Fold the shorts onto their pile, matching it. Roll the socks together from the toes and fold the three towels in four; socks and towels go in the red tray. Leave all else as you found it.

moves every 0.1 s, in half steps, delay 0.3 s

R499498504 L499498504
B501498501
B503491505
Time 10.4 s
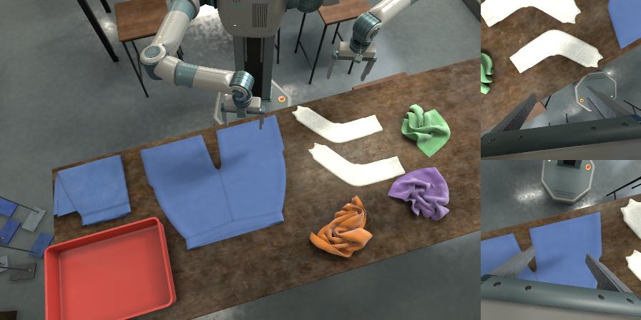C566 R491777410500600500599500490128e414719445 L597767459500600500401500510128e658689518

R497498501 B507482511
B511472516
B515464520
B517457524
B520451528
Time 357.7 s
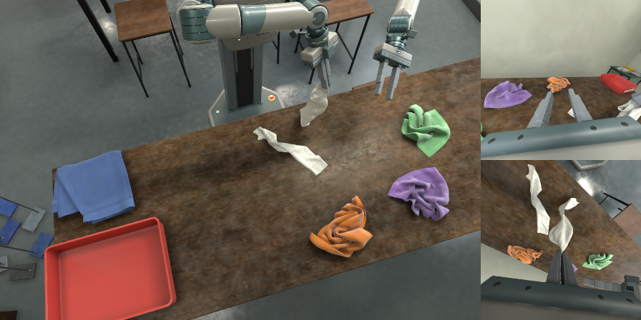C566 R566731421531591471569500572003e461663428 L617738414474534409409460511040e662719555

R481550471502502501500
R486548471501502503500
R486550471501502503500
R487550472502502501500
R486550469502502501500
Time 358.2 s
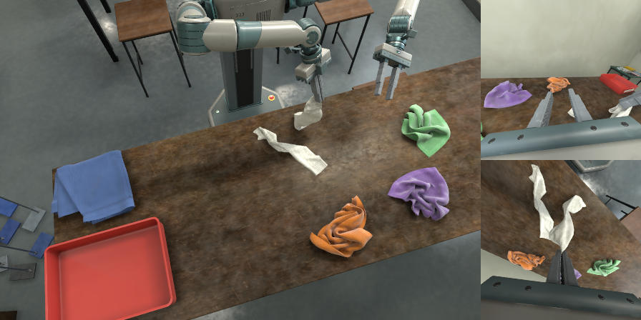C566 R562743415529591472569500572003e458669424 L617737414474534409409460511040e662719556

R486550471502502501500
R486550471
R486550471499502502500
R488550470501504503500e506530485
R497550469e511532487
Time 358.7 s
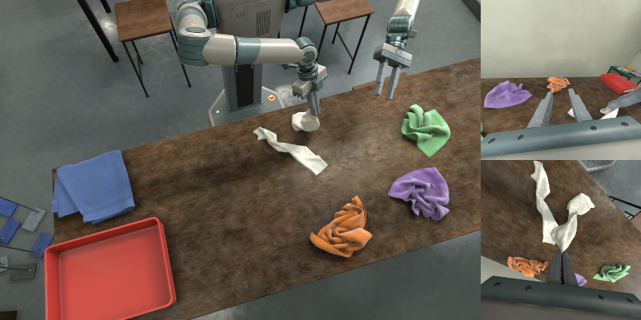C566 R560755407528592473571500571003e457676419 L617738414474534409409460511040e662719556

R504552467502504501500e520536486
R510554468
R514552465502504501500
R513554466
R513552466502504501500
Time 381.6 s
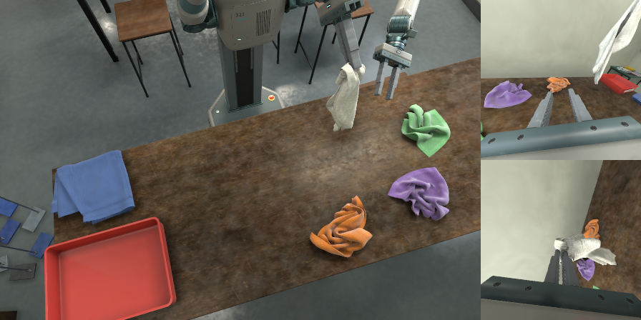C566 R565660382532557425477582553007e465634466 L617738414474534409409460511040e662719555

L424462481481516478504
L423464483481516478500
L425462484481516478505
L424464486483516478500
L422464485482516480505
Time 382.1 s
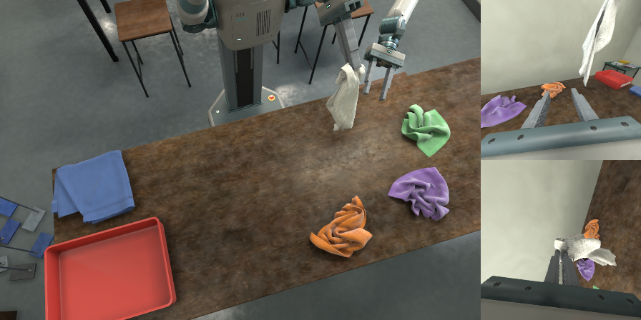C566 R565660382532557425477582553007e465634466 L605732411470528409406474523054e662716550

L423462483480516479500e494478448
L427464485482516480500
R497498503501500498500 L448474491487512484500
R497498503 L474486496494506493500
L493496502
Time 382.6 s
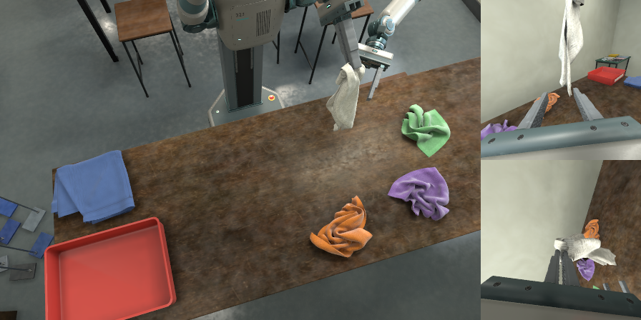C566 R565660382532557425477582553007e465634466 L589724406463521410407494537064e661712539

hold
hold
hold
hold
L494498500
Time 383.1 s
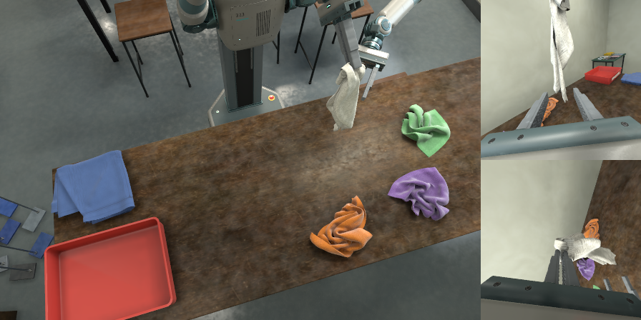C566 R565660382532558425478582553007e465634466 L584722405460519410409500541064e661709535

hold
hold
L496496500
hold
hold
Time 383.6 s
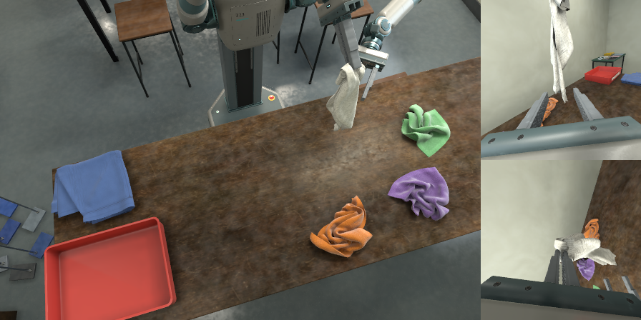C566 R565660382532558425478582553007e465634466 L584722405460519410409500541064e661709534

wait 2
L497498503
hold
L493502491500500500497
L484506470
L476510450
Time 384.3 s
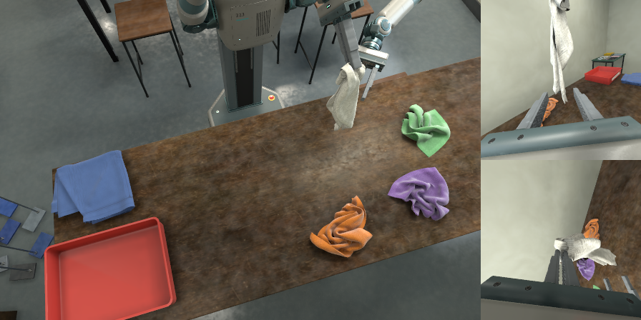C566 R565660382532558425478582553007e465634466 L584722405460519410409500541064e660709534

L473514442
L474514441498500499497
L473512442
L473512442
L473510442
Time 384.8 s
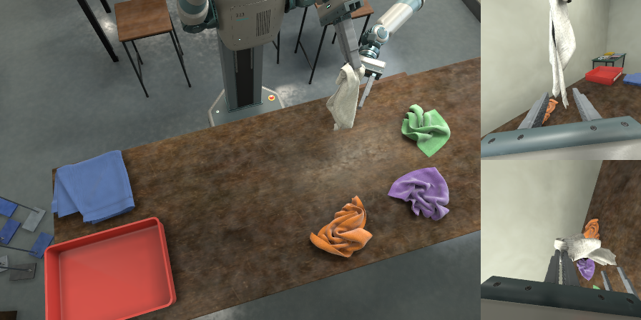C566 R565660382532558425478582553007e465634466 L580724396460519410409500541058e659709525

L478510453500498500500e486518443
Le491514467
L494500493500500500497
L497496501500500500500
L497496503
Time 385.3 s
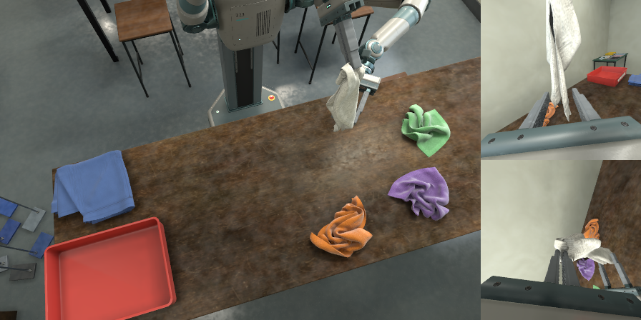C566 R565660382532558425478582553007e465634466 L575727383460519410409500541058e656712511

hold
hold
hold
hold
hold
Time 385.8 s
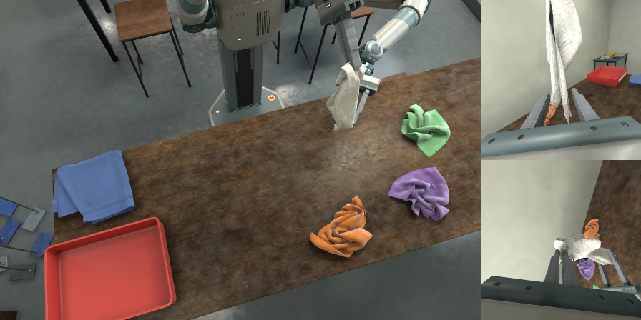C566 R565660382532557425478582553007e465634466 L575727383460519410409500540055e656712509

hold
hold
hold
L499498504
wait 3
L497496501500500500460
L497496501500500500460
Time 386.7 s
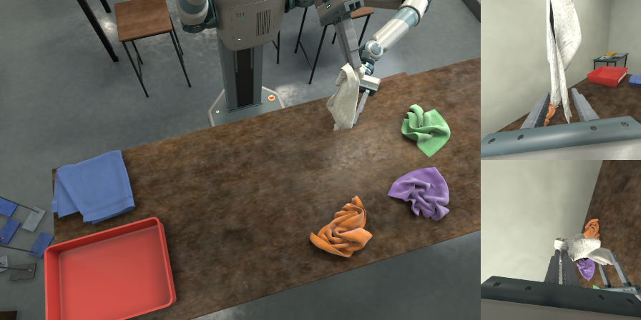C566 R565660382532558425478582553007e465634466 L575727383460519410409500540055e656713509

L497498501500500500460
L497498501501500498477
hold
hold
hold
hold
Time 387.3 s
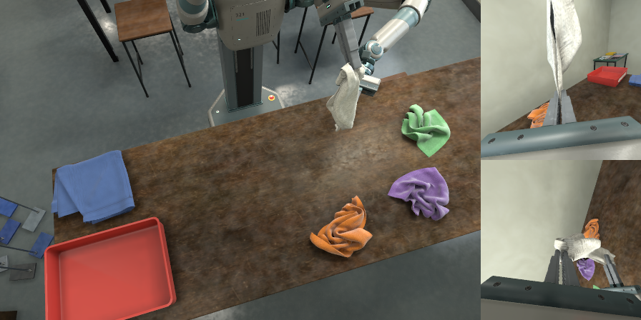C566 R565660382532558425478582553007e465634466 L575727383460519410409500540005e656712510

hold
hold
L495500502
hold
hold
hold
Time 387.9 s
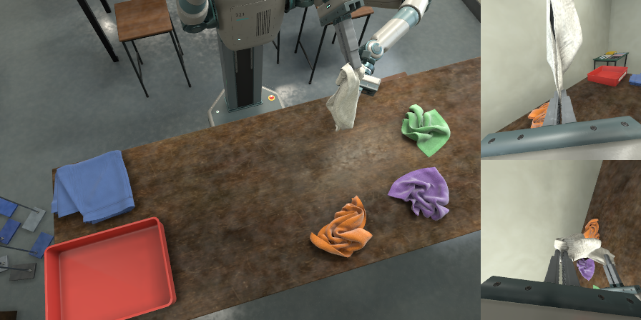C566 R565660382532558425478582553007e465634466 L575727383460520410409500540005e656712509

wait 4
R473512515498492499500 L497498501508496523500
R451526528499486497500e416490489 L497498501518490543500
R432538536497480497500e386492479 L497496503524486559500
R432542538497478497500e388500478 L493496502528486562500
R440548539499478497500e396506475 L496498500528488562500
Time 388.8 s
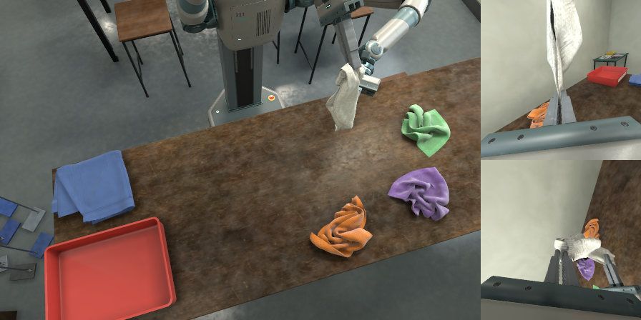C566 R565661382533557425477582552007e464633466 L575727383460520410408497540005e656713509

R447550537499478497500e401518462 L499498502528488562500
R454554536499478497500e408524460 L501498503528486562500
R455554534499478497500e413526464 L499498502528486562500
R455554532499478497500e418536456 L496498500528486562500
R458554531499478497500e423544451 L495496502526486561500
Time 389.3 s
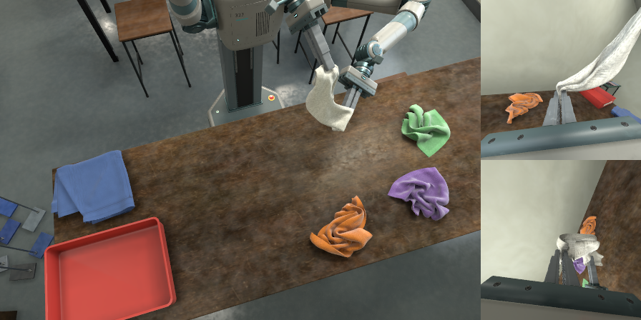C566 R551670390546554430471584546007e438633462 L575727383460519410418448525005e656720509

R463558529498478499500 L497498503528486562500
R468558528499478497500 L497498501528488562500
R472560528499478497500e442544461 L499498502528488562500
R475558527499478497500e444558446 L497498501526486561500
R478560524496478499500e449562444 L497498501526486561500
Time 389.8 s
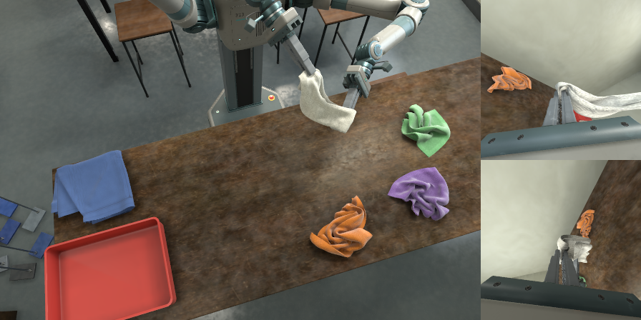C566 R542683397559552438465585539007e419640454 L575727383461520410452412502005e656726508

R481560521497478497500e455560450 L496498500528486562500
R484560520497478497500 L497498501528486562500
R488558521499478497500 L497498503528486562500
R490558520498478499500 L499498504528486562500
R493558519498478499500e475552465 L497498503527488564500
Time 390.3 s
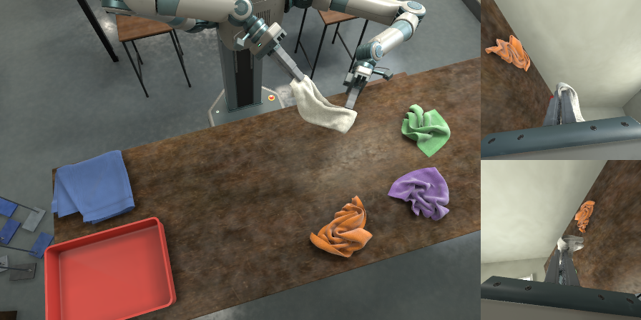C566 R537697402569550448461587531007e406652444 L575727383460519410499402479005e656733507

R496558516497478497500e477562459 L497498501528486562500
R499554513497480497500e479570453 L497498501524488559500
R501536509499486497500e488554463 L497496501516490541500
hold
hold
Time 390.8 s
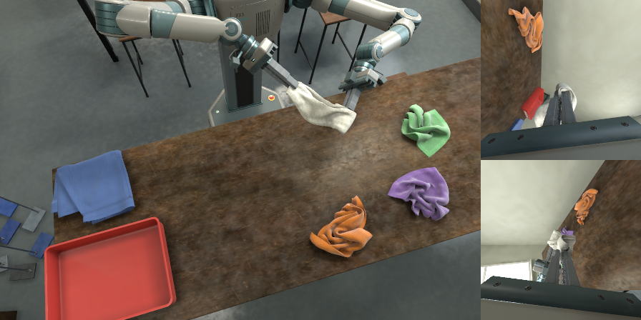C566 R535711406578548460458588522007e399664436 L575727383460520410547421462005e655740505

R498498506
hold
hold
hold
R500498500 L499498502
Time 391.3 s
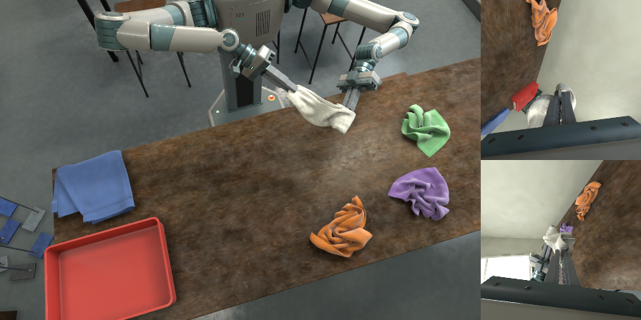C566 R536715407581547464457588519007e397670432 L575727383461519410562434459005e654743504

R500498500 L499498502
hold
R499500502
hold
hold
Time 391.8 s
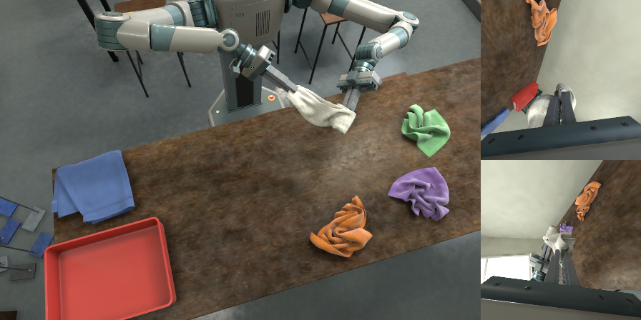C566 R536716407581547464457588520007e397670432 L575727383461519410562433459005e654743504

hold
R508520501499500502500 L499496502506498513500
R518542498500500504500 L499496502509496527500
R525560497502500507500e539540455 L499498502510494534500
R528564494503500508500e541544454 L497500501512494537500
R527564496503500508500e541550454 L497498501512494537500
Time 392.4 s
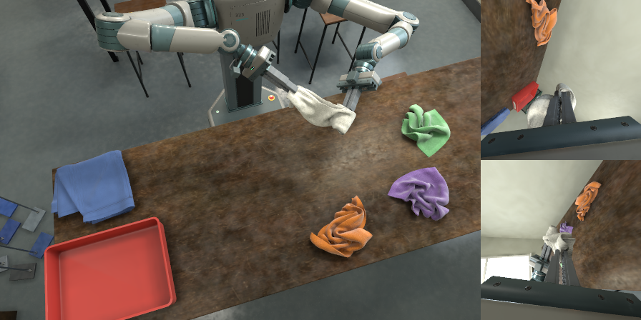C566 R536716406581547464457588519007e398671431 L575727383461519410563435458005e654743504

R527562497502498507500e540558453 L497496503511494538500
R524562499502500507500 L497498503511494538500
R525562497502500505500 L497498503512494537500
R527562496504500506500e540556462 L497498501512494537500e493524497
R526558495504500506503e537558465 L499498502510494536500
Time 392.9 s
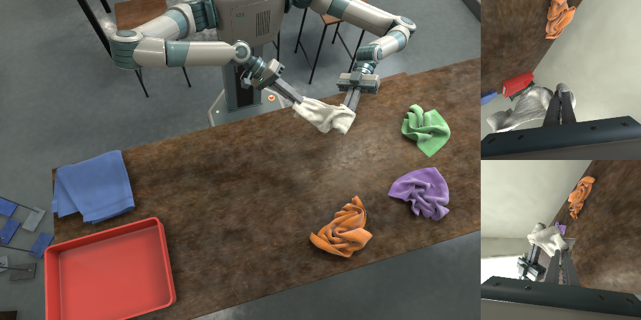C566 R543731405578552466452585521007e407680421 L575727383460516410580459457005e653748504

R515542499502500505500 L499496502508496529500
R506524502501500503510 L497498503508496524500
R499510504 L497496503505498519500
R498506506500500500510 L496498505506498517500
R499506504 L497498501506498517500
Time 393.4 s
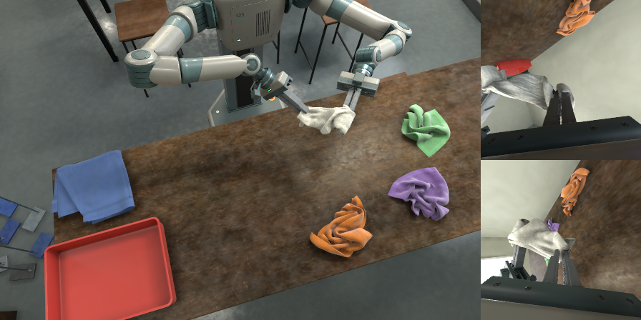C566 R548744404575557467448582523010e415692413 L575727383460513409590485458005e651754504

R497504503498500499507 L497498501506498517500
R482500502 L497498501508496523500
R466492504500500500508 L497498501511496528500
R455488504e458494514 L497496503512496530500
R453486505500500500507e455490517 L497496503514496531500
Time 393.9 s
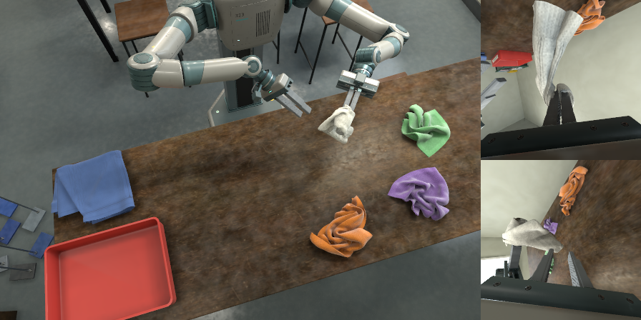C566 R549747404575557467447582523038e416694412 L575727383460511409591500459005e650757503

R454488504e455492517 L497498503514496531500
R455490504500500500508e455496517 L497498501514496531500
R456488502e454496519 L499498502514496531500
R457488505 L497498501514496531500
R470490506 L499498502509498521500
